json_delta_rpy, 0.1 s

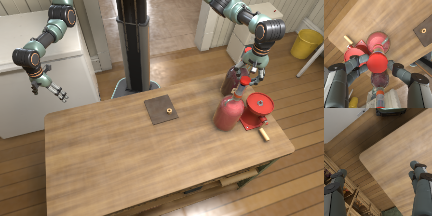R 613 -198 988, 0 0 -100, 0 100 0, 126, tips 0 -75 146, 12 74 147, -12 74 147. L 454 666 1152, 0 2 -100, -23 -97 -2, 37, tips 0 27 145, 12 -26 146, -12 -27 146. Base. Camera 1136 420 1824, -56 -8 -82, -20 98 4

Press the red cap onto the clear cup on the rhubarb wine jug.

{"left": {"position": {"x": 0.3, "y": -0.3, "z": -3.8}, "grip": 0.17}}
